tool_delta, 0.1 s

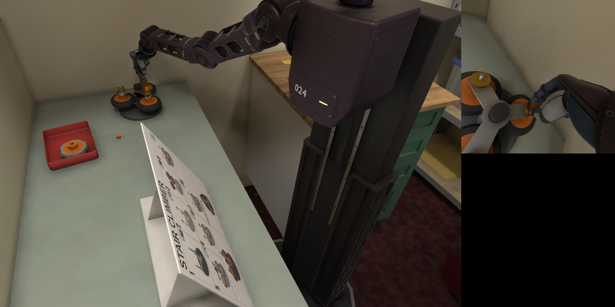R -329 628 1194, 0 100 -1, -65 1 76, 6, tips 12 30 104, 20 47 104, 6 50 105, -9 36 47, -18 35 43. Base. Camera 746, 2 65 76, 100 -2 0

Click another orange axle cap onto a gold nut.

R500500498500500500494t503515494i499494497m499492496r500500500l500500500 B500500500
